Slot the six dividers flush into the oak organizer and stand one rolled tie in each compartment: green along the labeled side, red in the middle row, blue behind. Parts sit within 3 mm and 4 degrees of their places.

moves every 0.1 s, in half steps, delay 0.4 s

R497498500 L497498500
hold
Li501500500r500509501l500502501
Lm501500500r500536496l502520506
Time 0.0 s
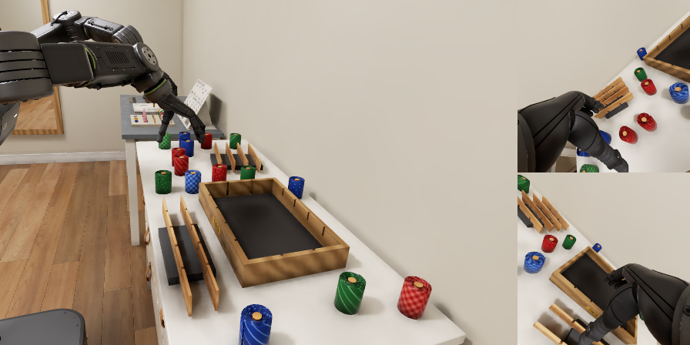C521 R458561455500600500592500539081t513490603i518589604m503590605r489590602l476588586e414517373 L422553546500600500408500461081t513510603i518411604m503410605r489410602l476412586e335504577

Li502500500m502500500r502554473l505545497
Lr502544457l506552473
Lr502521462l504533460
hold
Ll500500488
Lr500500498l501500498
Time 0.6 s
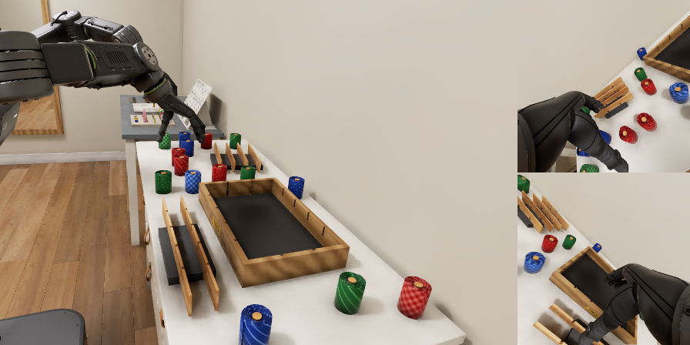C521 R458561455500600500592500539081t513490603i518589604m503590605r489590602l476588586e414517373 L422553546500600500408500461081t513510603i519411604m505410605r490457588l479446589e335504577

Lr500499496l500500498
Ri501500500r500491501l500498501
Rm501500500r500464495l502480506 Lr500499498
Ri502500500m502500500r502446473l505455497
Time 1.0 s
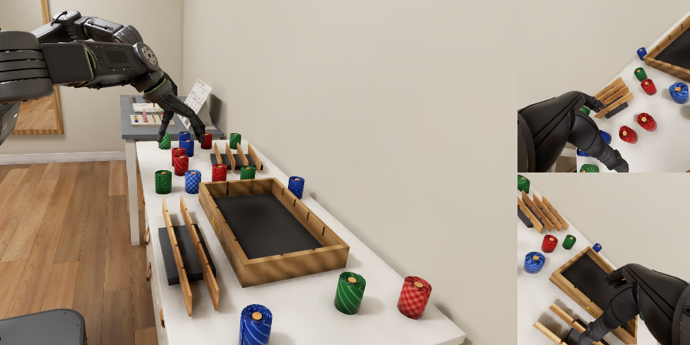C521 R458561455500600500592500539081t513490603i518589604m503590605r489590602l476588586e414517373 L422553546500600500408500461081t513511603i520411604m505410605r491467559l482468552e335504577

Rr502456456l506448473
Rl503467461
Rl502489470
Rl500500486
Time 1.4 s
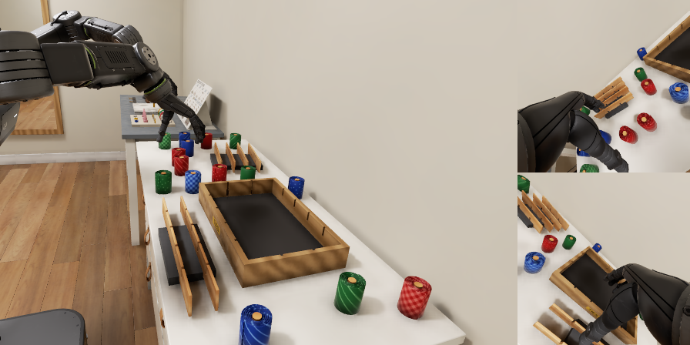C521 R458561455500600500592500539081t513490603i519589604m504590605r489553596l478566591e414517373 L422553546500600500408500461081t513511603i520411604m505410605r492466556l482467550e335504577

Rr500501496l501500496
Rr500500498 B501497500
Rr500500498l500500499 B503490499
Rr500500499 B506479499
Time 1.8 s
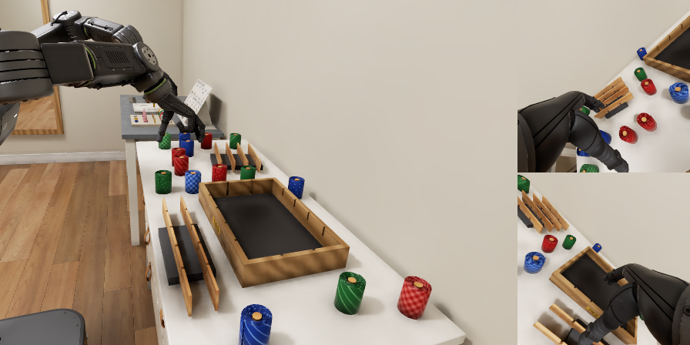C521 R458561455500600500592500539081t513489603i520589604m505590605r491533560l482532554e414517373 L422553546500600500408500461081t513511603i520411604m505410605r492466556l482467550e335504577

B508469499
Rl500501499 B511460498
Rr500501499 B513452497
B515445497
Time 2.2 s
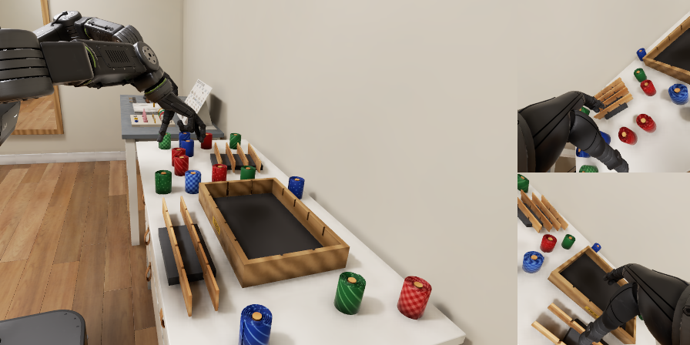C521 R460561453500600499592500539081t513489603i520589604m505590605r491533557l482532551e417517369 L424553543500600499408500462081t513511603i520411604m505410605r492466556l482467550e338504574

B516440497
B517436496
B517435496
B517435497
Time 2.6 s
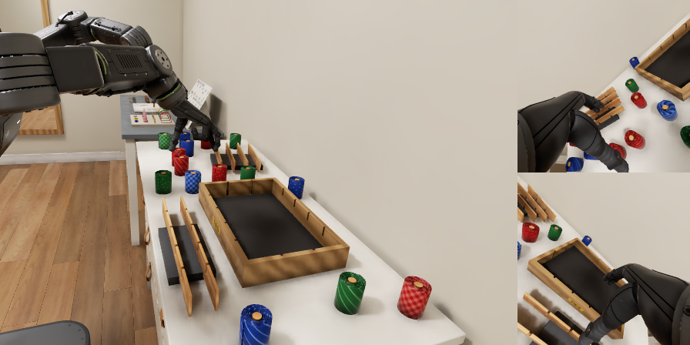C521 R473561434500600500593500538081t513489603i520589604m505590605r491534556l482533550e429517352 L438553525500600500407500462081t513511603i520411604m505410605r492466556l482467550e352504557

B517437497
B516441497
B515447497
L495500504 B513453497
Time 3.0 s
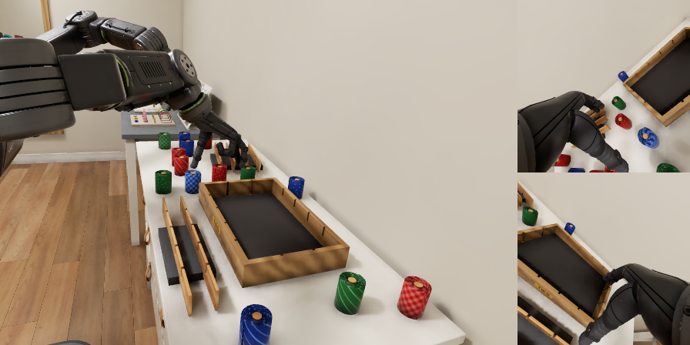C521 R488561413500600500593500537081t513489603i520589604m505590605r491534556l482533550e441517335 L453553504500600500407500463081t513511603i520411604m505410605r492466556l482467550e365504540

B510461498
B508471499
B505482499
B502492499
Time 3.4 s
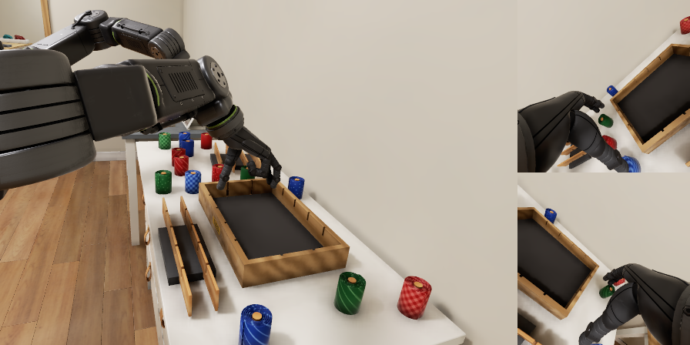C521 R505562389500600500593500536081t513489603i520589604m505590605r491534556l482533550e459517308 L471553481500600500407500464081t513511603i520411604m505410605r492466556l482467550e385504515

hold
hold
hold
hold
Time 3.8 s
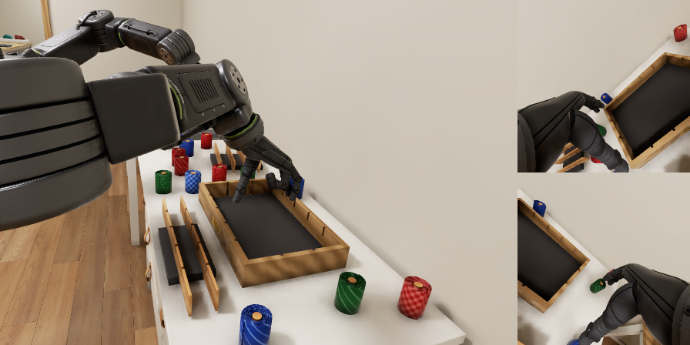C521 R510562381500600500593500536081t513489603i520589604m505590605r491534556l482533550e464516301 L477553473500600500407500464081t513511603i520411604m505410605r492466556l482467550e390504508

R500500497
R495500504501500502500
R487500516508502506500
R474500531520506515500e505496509
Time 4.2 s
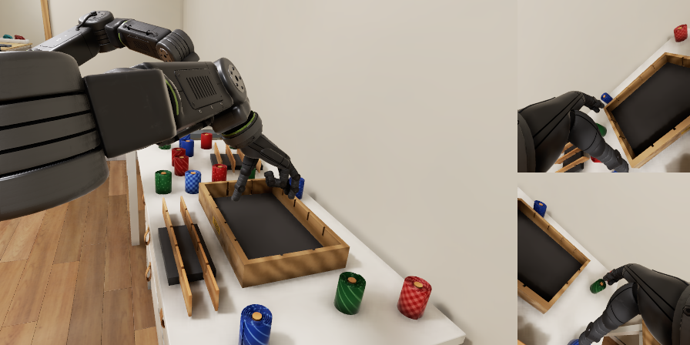C521 R510561382500600500593500536081t513489603i520589604m505590605r491534556l482533550e464517301 L476553474500600500407500464081t513511603i520411604m505410605r492466556l482467550e391504508

R459500551531512526500e506492511
R443500569544518539500e508490516
R425496589556526553500e510488522
R411488606563534568500e513486528
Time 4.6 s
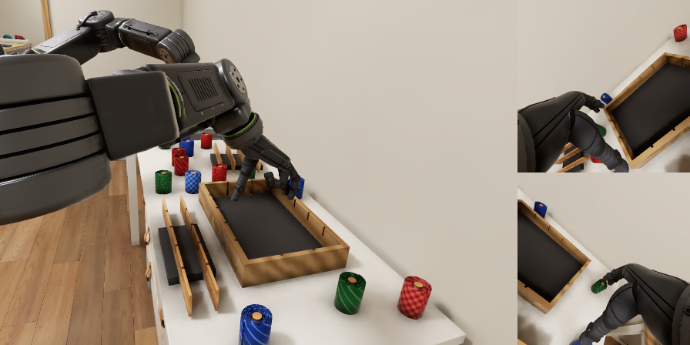C521 R509561383498600502594501535081t513489603i520589604m505590605r491534556l482533550e464517301 L476553473500600500407500464081t513511603i520411604m505410605r492466556l482467550e391504508

R398474616569544585500e512482531
R392460624570556603500e515482534
R390444625570568621500e515480537
R396432623567578639500e516480541
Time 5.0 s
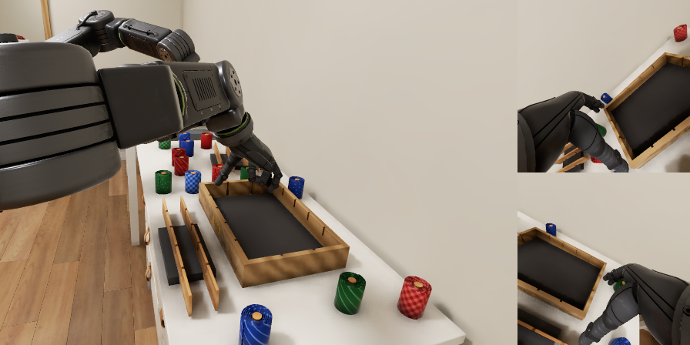C521 R497561398474591532595518525081t513489603i520589604m505590605r491534556l482533550e465514304 L476553473500600500407500464081t513511603i520411604m505410605r492466556l482467550e391504508

R410422617561586657500e514478545
R429420609553594673500e513478548
R451424599542600688500e513478551
R475436587532606701500e512478552
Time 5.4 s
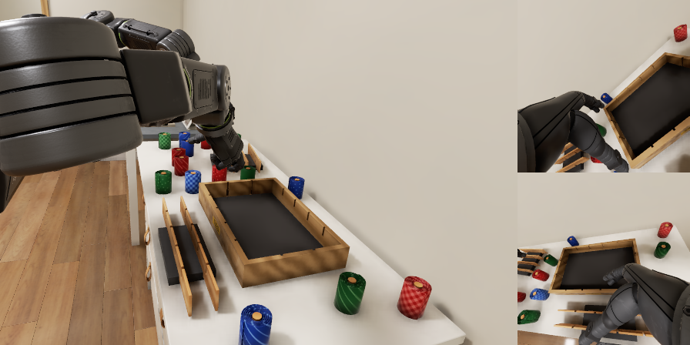C521 R479552419450546573575566511081t513489603i520589604m505590605r491534556l482533550e467511310 L476553474500600500407500464081t513511603i520411604m505410605r492466556l482467550e391504508

R498458574523608708500
R515484560518612712500
R525512544514614713500
R530540527511618710500e505480557
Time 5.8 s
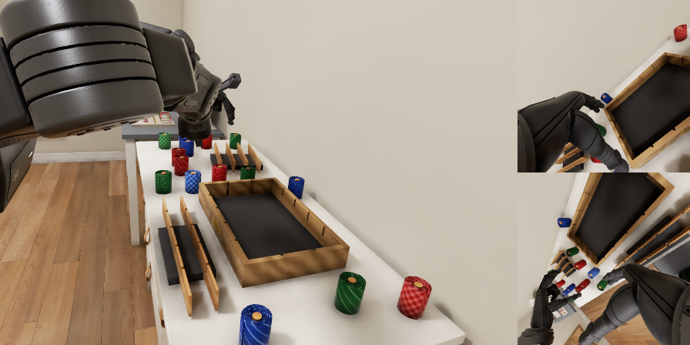C521 R471539435477490597504599511081t513489603i520589604m505590605r491534556l482533550e469507316 L476553474500600500407500464081t513511603i520411604m505410605r492466556l482467550e391504508

R529564510510622703500e503480557
R523580494509626691500e500478557
R516590479509630676500e499478555
R507596464509632657500e497480554
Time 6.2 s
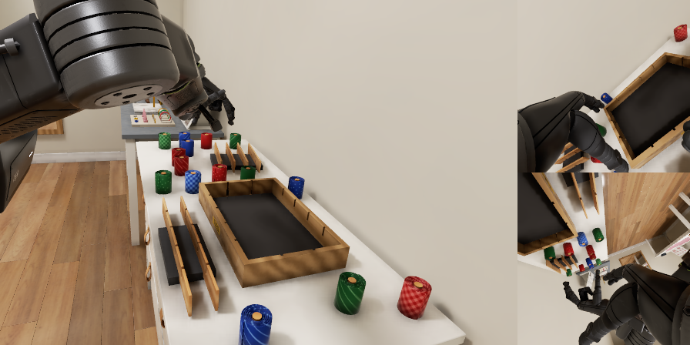C521 R477538445558507581422536552081t513489603i520589604m505590605r491534556l482533550e470502327 L476553474500600500407500464081t513511603i520411604m505410605r492466556l482467550e391504508

R499596452509634637500e495480551
R493590441507632616500e494480549
R490580436503626596500e491482546
R486570432501618577500e490482542
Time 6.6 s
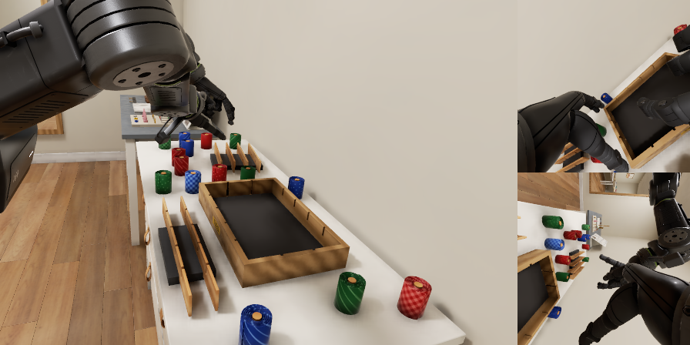C521 R480554442559572537476472593081t513489603i520589604m505590605r491534556l482533550e470499336 L476553474500600500407500464081t513511603i520411604m505410605r492466556l482467550e391504508

R483560434498606561500e492486538
R482548437495592545500e492488532
R484536446495576532500e494490528
R487526456495560522500e495492522
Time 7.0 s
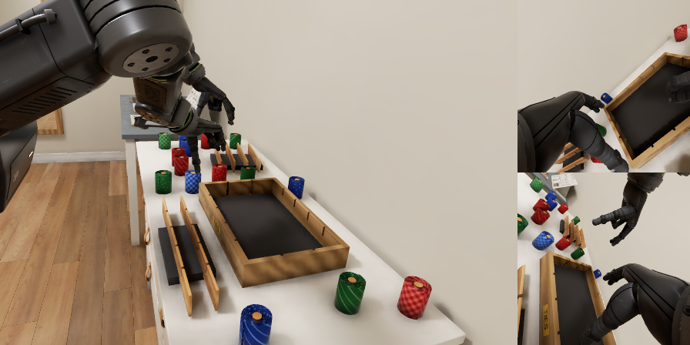C521 R478568432523597509557479580081t513489603i520589604m505590605r491534556l482533550e469496343 L476553474500600500407500464081t513511603i520411604m505410605r492466556l482467550e391504508

R490516469496542514500e495494517
R494510479496524508500
hold
hold
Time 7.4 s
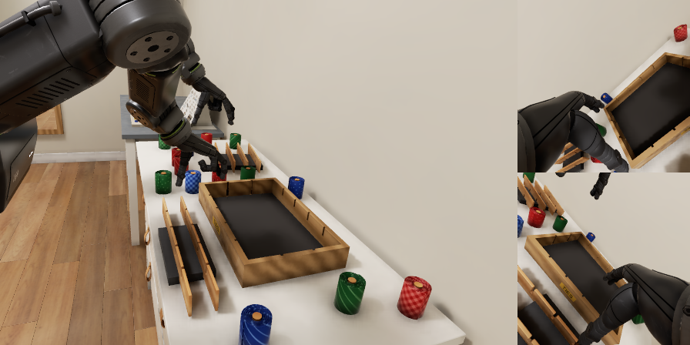C521 R476575424505600502587495549081t513489603i520589604m505590605r491534556l482533550e468495346 L476553474500600500407500464081t513511603i520411604m505410605r492466556l482467550e391504508

hold
hold
hold
hold
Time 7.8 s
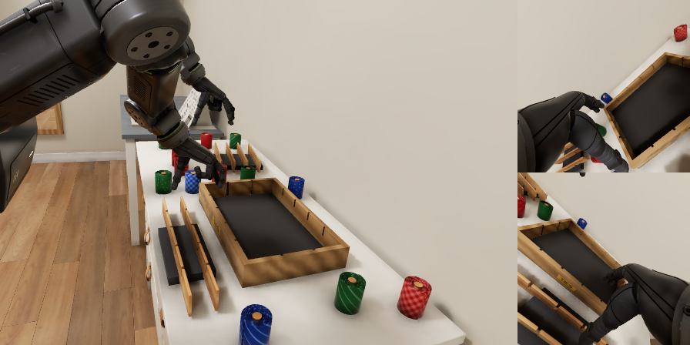C521 R475577421500600500593500537081t513489603i520589604m505590605r491534556l482533550e467494348 L476553474500600500407500464081t513511603i520411604m505410605r492466556l482467550e391504508

R497498497
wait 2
R497500497i500499500 L500500500i500501500
R497516497t500506501i500491501m500494500 L516512510t500494501i500509501m500506500
R497536497500502500500t500511501i500486501m500488500 L535526523t500489501i500514501m500512500
R499560498t500511501i500486501m500488500 L560542539t500489501i500514501m500512500
R499578498t500512500i500488500m500488500 L580556551t500488500i500512500m500512500
R499588498t500512500i500489500m500488500e525552537 L593566561t500488500i500505500m500512500e563534485
R499588498t500512500i500490500m500488500 L600570566502498499500t500494500i500503500m500505500e566538480
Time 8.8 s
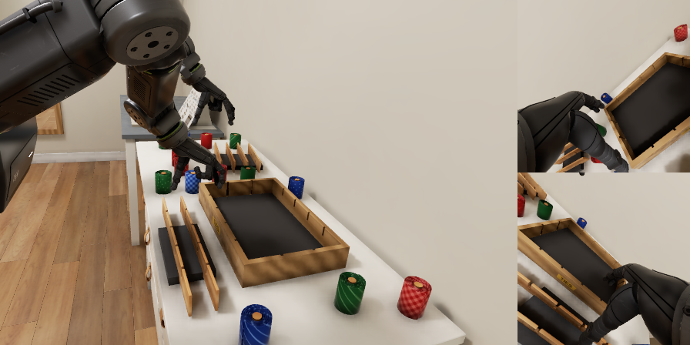C521 R474577421500600500593500536081t513491604i520586605m505588605r491534556l482533550e467494348 L477553474500600500407500464081t513509604i520414605m505412605r492466556l482467550e391504508

R497578497t500511500i500495500m500489500 L600570566t500494500i500503500m500505500e572546475
R496564498t500504500i500496500m500495500 L592566562t500495500e570548472
R496540498t500503500m500497500 L567548544t501481497i499510499m500509498r500500498l500500498
Rt500503499i500497499m500498499 Lt500499500i500501500m500501500r500500499l500500499
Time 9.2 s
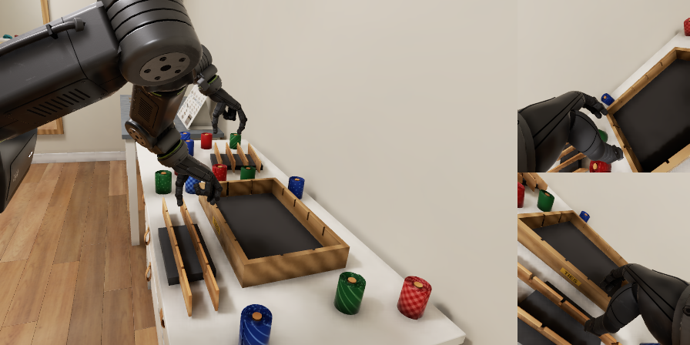C521 R475590421500600500593500536048t513508605i520567606m505570605r491534556l482533550e472503354 L490563483499600499407499464050t513492605i520430606m505430605r492466556l482467550e401510506

R497506497t501517496i499491498m500491497r500500498l501500499 Lm500499500r500500501
Rt500502500i500499500m500499500r501500500l501500500 Lm500497501r500500501
Ri500502501r500500501
Rr500500501 L499500498t500501500
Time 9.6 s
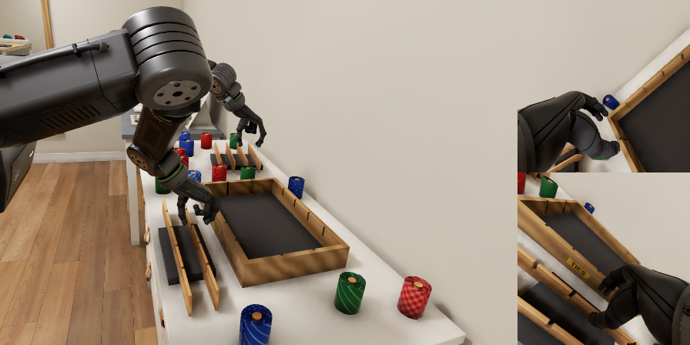C521 R474599421500600500593500536036t513514605i520562606m505563605r491534556l482533550e474508357 L503572492498600499407498464038t513485604i520434605m505434605r492466555l482467550e409515503

R500516497t500502500i500496500m500496500
R500544497t501510498i500494499m500495499r500500499
R500558497t500502500i500498500m500499500r500500499 L499498498
R499554498t500503500i500498500m500499500
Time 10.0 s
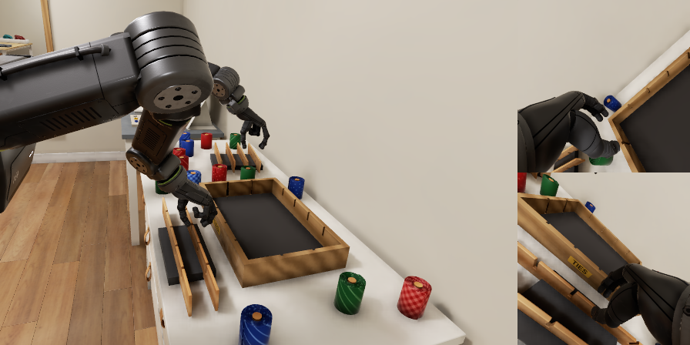C521 R474600420500600500593500536026t513521604i520559605m505560605r492534555l482533550e474509357 L505573493500600500407500464042t513488605i520433606m505433605r492466556l482467549e410516502

R497534497t501517495i499490497m500491497r500500499l500500499e509538505
R497516497t499499501i500499500m500499501r500500501l500500501e506522501
Rt500506498i500496499m500497499r499500500l500500499e505514496
Rt499490503i501505502m500504502r500500501l500500501
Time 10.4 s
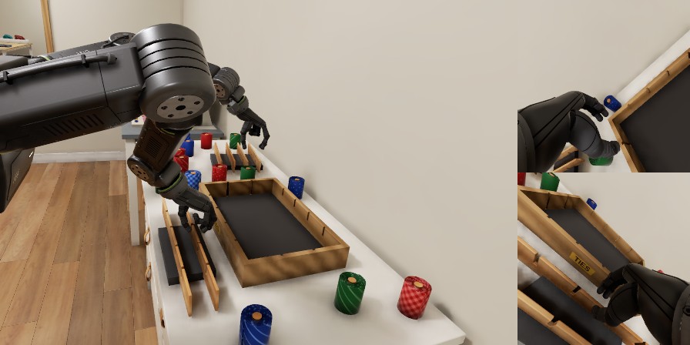C521 R474607420500600500593500536021t513524604i520556605m505557605r492534555l482533550e476515359 L505573493500600500407500464042t513488604i520433606m505433605r492466556l482467549e410516502

R499500498m500502501
hold
Rt500502500i500497500m500498500
Rt500507500i500494500m500495500
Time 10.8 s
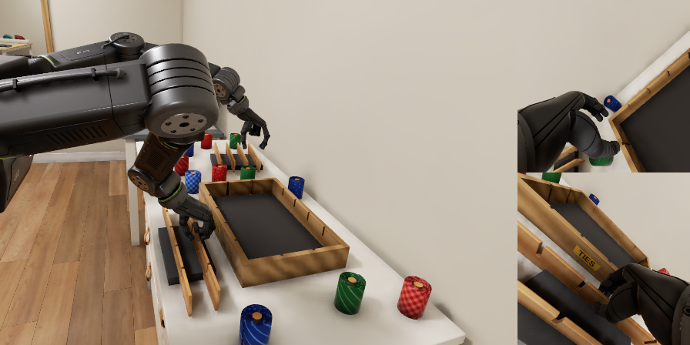C521 R474610420500600500593500536010t513530603i519552604m505554604r491534555l482533550e476518358 L505573493500600500407500464042t513488604i520433606m505433605r492466556l482467549e410516502

Ri500494500m500495500
Rt500505500i500494500m500495500
Rt500505500i500494500m500495500
Rt500505500i500494500m500495500
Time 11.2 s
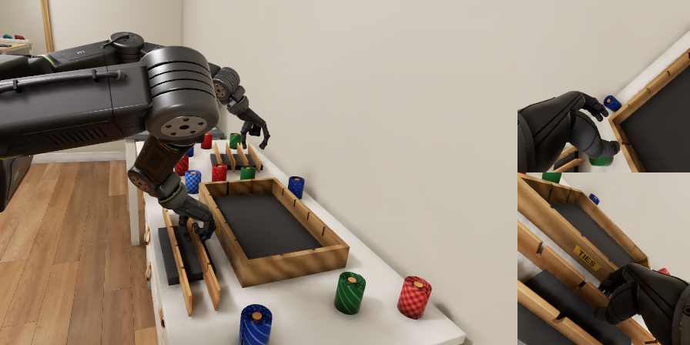C521 R474610420500600500593500536016t512525605i520553606m505555605r492534556l482533550e477518358 L505573493500600500407500464042t513488604i520433606m505433605r492466556l482467549e410516502

Rt500501500i500498500m500495500
Rt500500499i499499499
Rt502519493i497489496m499493496r500500499l500500499
Rt505535481i495481491m499486491r500500497l500500498
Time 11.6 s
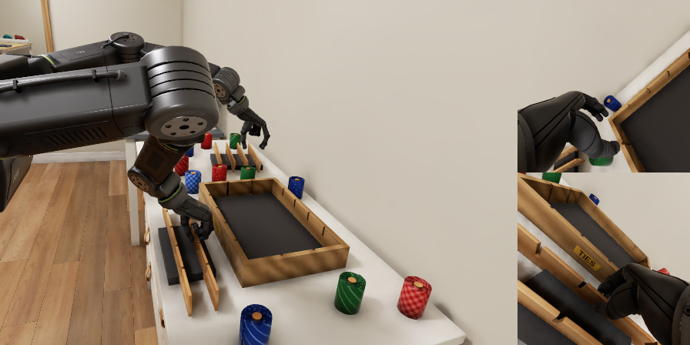C521 R474610420500600500593500536004t512531605i520547606m505548605r492534556l482533550e476518358 L505573493500600500407500464042t513488604i520433606m505433605r492466556l482467549e410516502

R499496498t507544470i494476487m498481486 L499500498
R499480498t507542471l501500498 L507504505
R499458498m500481487r500500498l501500498 L514512511
R499428498r500500498e486448480 L521516516
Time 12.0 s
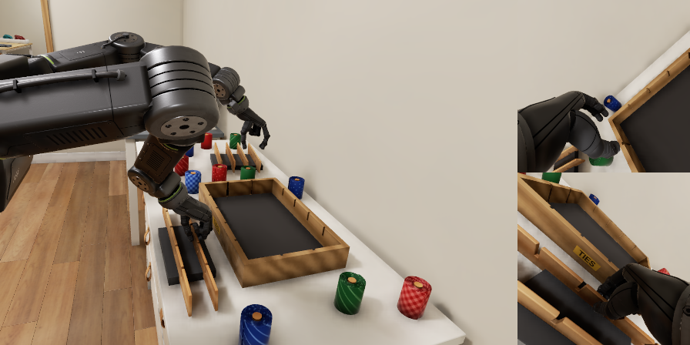C521 R474610420500600500593500536002t512531605i520546606m505546606r492534556l482533550e476518358 L505573493500600500407500464042t513488604i520433606m505433605r492466556l482467549e410516502

R503406500r500500498l500500498e481432474 L521516516
R519398513e477430475 L514512511
R541404528r500500498l500500498e479442484
R568432548e487470503
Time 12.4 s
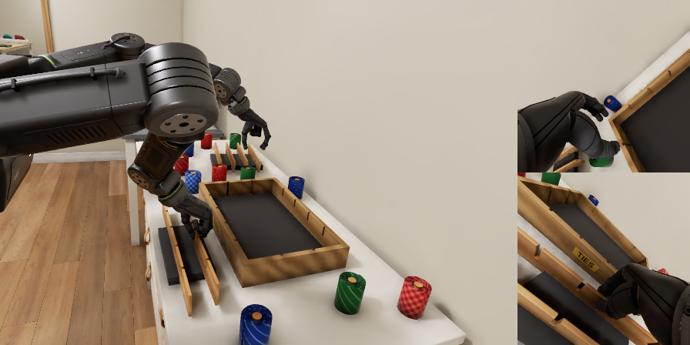C521 R475608420500600500593500536000t513533604i520545606m505545605r492534553l482533548e476516358 L506574494500600500407500464042t513488604i520433606m505433605r492466556l482467549e411517502

R589460565e496498524
R602482574r500501498l500501498e505524537
R607492578e516556539
R608498579e522582539 L499498498
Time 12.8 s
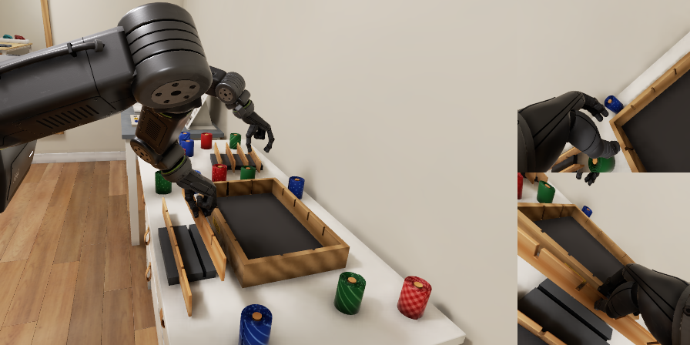C521 R477593422500600500593500536000t512533604i520545606m505545605r492534551l482533546e473506354 L509577496499600500407499464042t513488604i520433606m505433605r492466556l482467549e413519500

R610500575e517584546
R612502574r499501499l500501499
R609502574
R603504573
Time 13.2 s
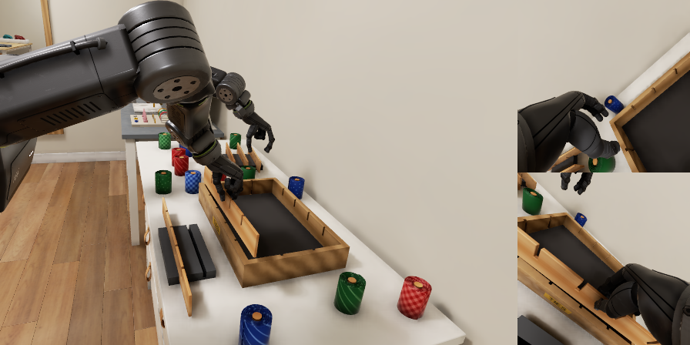C521 R492588434499600499593501536000t512533604i520545606m505545605r492534548l482534544e473507358 L509577497500600500407500464042t513488604i520433606m505433605r492466556l482467549e414519500

R594506568
R572520550
R546530532
R523528512
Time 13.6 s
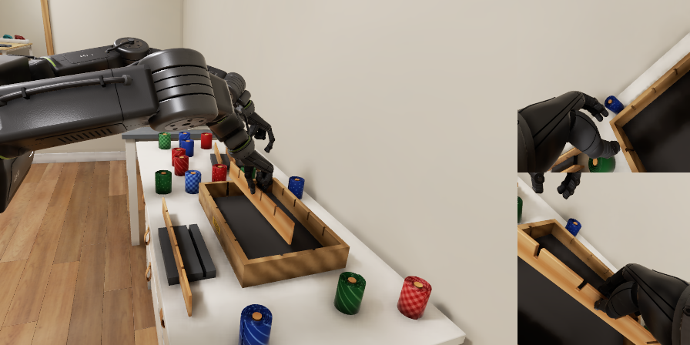C521 R512588448499600499593502536000t512533604i520545606m505545605r491535547l482535542e474522370 L509577496500600500407500464042t513488604i520433606m505433605r492466556l482467549e413519500

R510518502
hold
hold
R497500497
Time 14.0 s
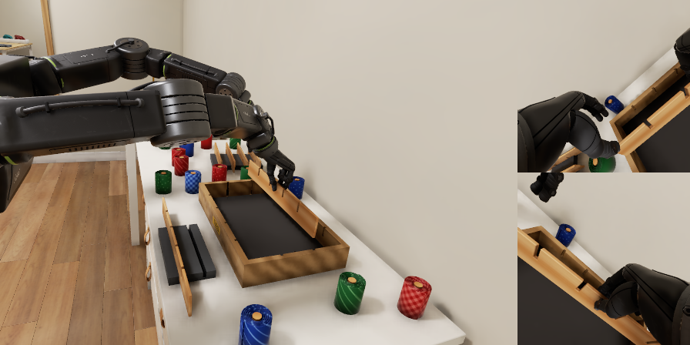C521 R524591457499600499593501536000t512533604i520545606m505545605r491535547l482535542e471531380 L509577497500600500407500464042t513488604i520433606m505433605r492466556l482467549e413519500

hold
hold
hold
R498498494 L498496494
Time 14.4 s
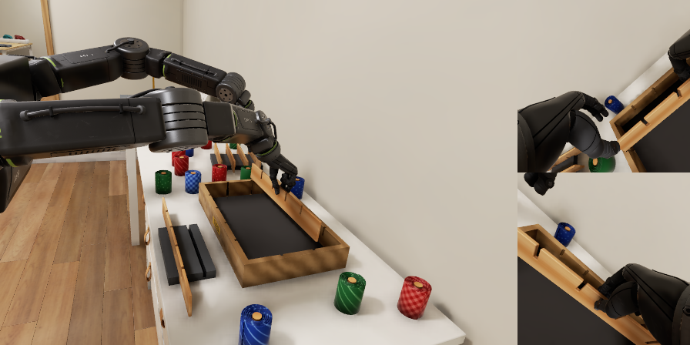C521 R525593457500600500593500536000t512533604i520545606m505545605r491535547l482535542e470532381 L509577497500600500407500464042t513488604i520433606m505433605r492466556l482467549e413519500

hold
hold
Rt507540473r500501500
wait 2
L494536502500498500500t500495500i500505500m500505500
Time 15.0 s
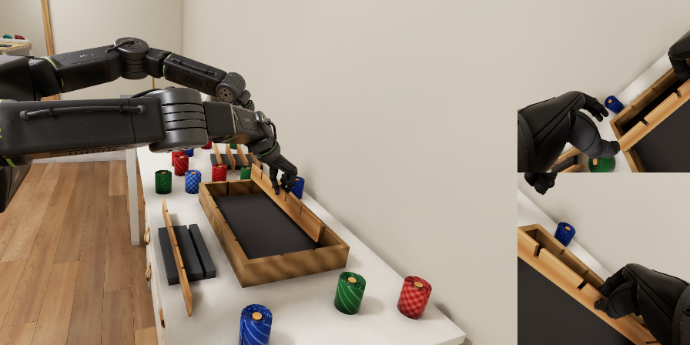C521 R525593457500600500593500536000t512533604i520545606m505545605r491535547l482535542e471532381 L509577496500600500407500464042t513488604i520433606m505433605r492466556l482467549e413519500

L492570506
L494590502t500495500i500506500m500505500
L498582494t500496500i500506500m500505500e518538493
L500558490t500496500i500506500m500505500e514524491
L500534490t500496500i500506500m500505500
R496496495 L499514493t500496500i500506500m500505500
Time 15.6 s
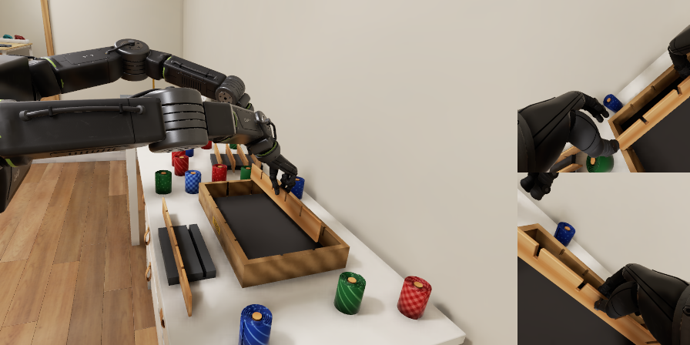C521 R525593457500600500593500536000t512533604i520545606m505545605r491536547l482535542e471532381 L509583497500600500407500463034t513484605i520437606m505437605r492466556l482467549e414523501

Lt500496500i500506500m500505500
Lt500495500i500506500m500505500
Lt500495500i500506500m500505500
Lt500495500i500506500m500505500
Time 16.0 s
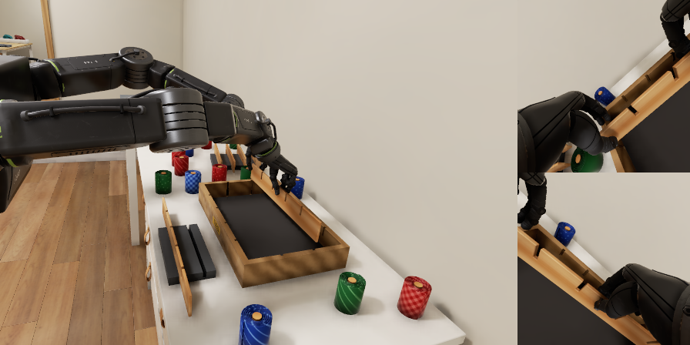C521 R525593457500600500593500536000t512533604i520545606m505545605r491536547l482535542e471532381 L509592496500600500407500463023t513480605i520445606m505443605r492466556l482467549e416526500

Lt500495500i500507500m500505500
Lt500495500m500505500
Re500514500 Lt500495500i500504499m500505500
R497500497503500500500 L499498498t500500499m500505500
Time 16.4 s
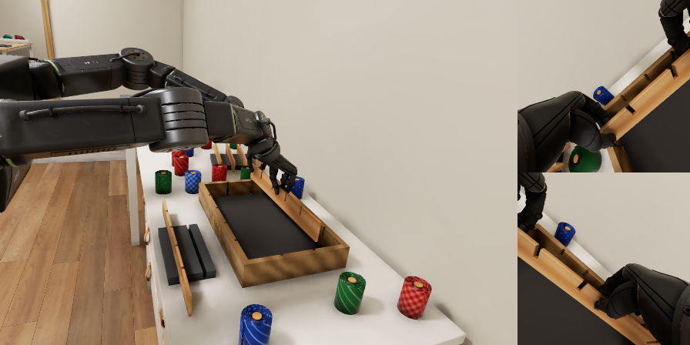C521 R525593457500600500593500536000t512533604i520545606m505545605r491536547l482535542e471532381 L509593496500600500407500463011t513474605i520452606m505449605r492466556l482467549e416526500

R497504497 L500500500503500500500t501483493i497511496m500507496r500500499
R499510498504500502500 L502504499506500501500t504467483i494518491m499513491r500500497l501499498
R499516498504502502500e501526502 L502508499t506458473i492523487m498517487
Re498524501 L499506498504502502500
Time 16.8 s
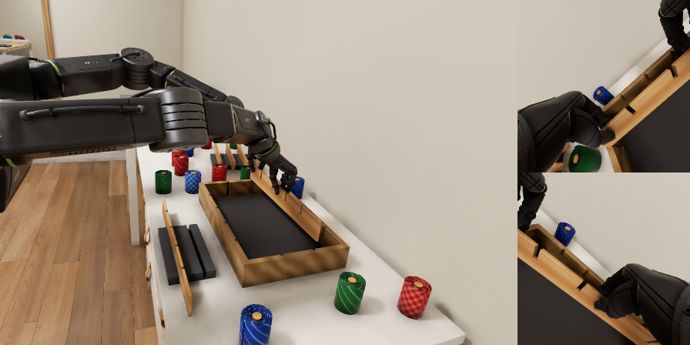C521 R525593457500600500593500536000t512533604i520545606m505545605r491536547l482535542e471533380 L509593496500600500407500463003t513471605i521456606m505455606r492466556l482467549e416526500

R497506497 L499504498r500500498l500500498
Li491523487r500500498
Lr500500498l500500498
hold
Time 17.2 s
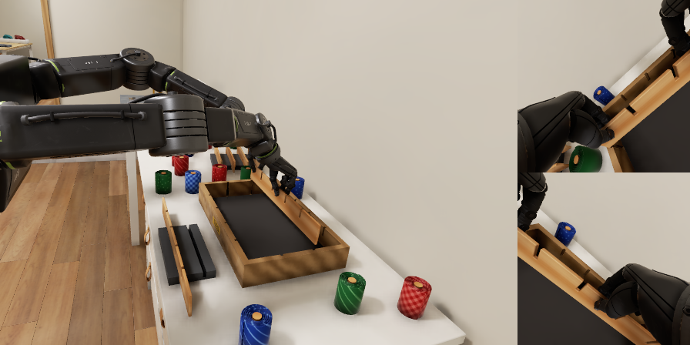C521 R525595457499600502594500535000t512533604i520545606m505545605r491536547l482535542e471536380 L510594497499600502407500463000t513469604i521457606m505457604r492466553l482467548e417527499

Lr500500498l500499498
R497500497 L497500497
R497504497 L497502497
R497508497501500502500 L497504497i491524486r500499498l500499498
R497508497 L497506497501500502500
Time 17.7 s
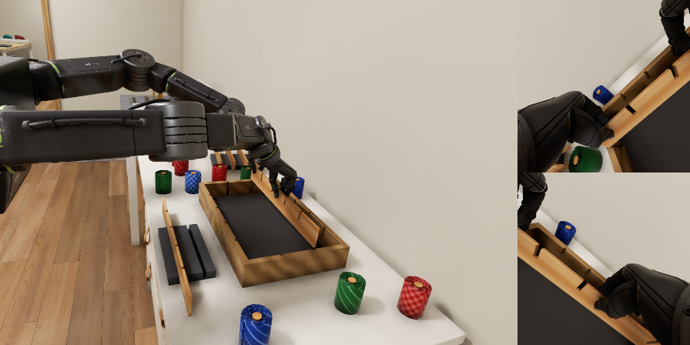C521 R525595457499600502594500535000t512533604i520545606m505545605r491536547l482535542e471536380 L510594497499600503407500463000t513469604i521457606m505457604r492466550l482466545e417527499

R499506496e497518500
R500502497e497520503 L502502499
R503500497e495524504 L504502499m498517489r500499499
R504502499 L504502499
R503502497502500499500 L502502499
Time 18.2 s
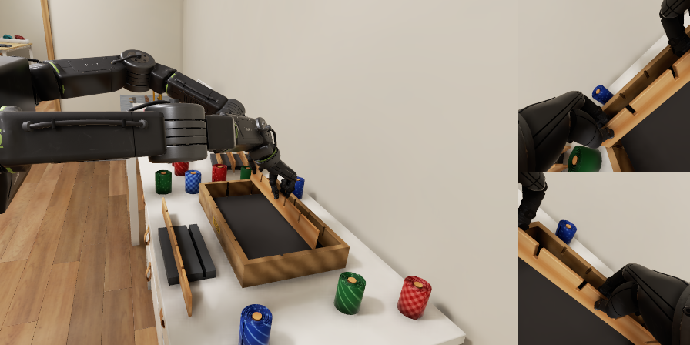C521 R525597457498600503594501535000t512533604i520545606m505545605r491536547l482535542e471537380 L510595497498600503407499463000t513469604i521457606m505457604r492466548l482465543e417528499

R499504496 L497504497
R496506495 L496504495
L496504495
Rt506540473m499482488
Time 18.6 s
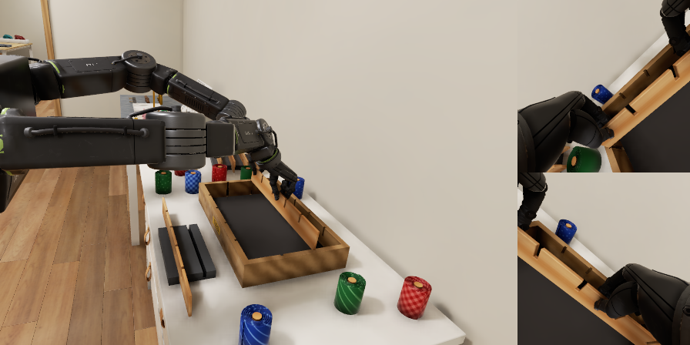C521 R525597458498600503594501535000t512533604i520545606m505545605r491536547l482535542e471540380 L510596497498600503407499463000t513469604i521457606m505456605r492465547l482465542e418528498

hold
hold
R497508497e497518505 L497510497
R497520497499500498500e494530508 L497522497499500498500
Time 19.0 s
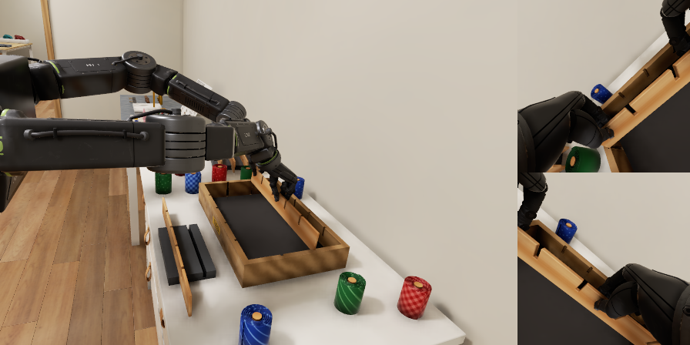C521 R525598457498600503594501535000t512533604i520545606m505545605r491536547l482535542e471541379 L510597497498600503407499463000t513469604i521457606m506457605r492465547l482465542e418528498

R497534497e492540512 L497536497
R497542497e489544512 L497542497
R499544498e486544511 L496548498
R500544497e488540510 L499546498
